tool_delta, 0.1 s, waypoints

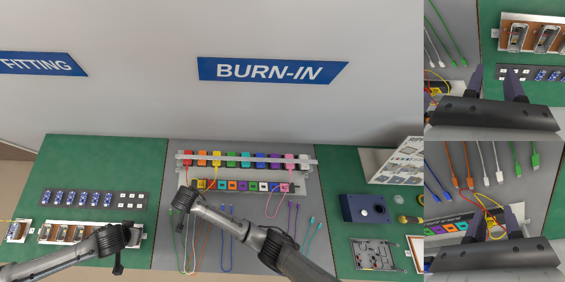R -89 816 41, 1 100 1, -100 1 9, 34. L -305 788 -72, -1 100 4, -99 -2 16, 38. Base. Head 0 69. Camera 940, 0 93 36, 100 0 0

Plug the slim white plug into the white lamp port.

R529493516499500494500 L502500500502504488500 B500500500
